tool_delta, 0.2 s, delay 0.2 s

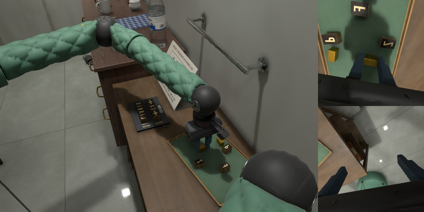R 129 493 176, 0 100 0, 0 0 -100, 110. L 105 663 568, 0 100 0, -94 0 -35, 29. Camera 711, -4 64 77, 100 7 0

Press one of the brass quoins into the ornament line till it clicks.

R499500499500500500500 L427528463497500502486
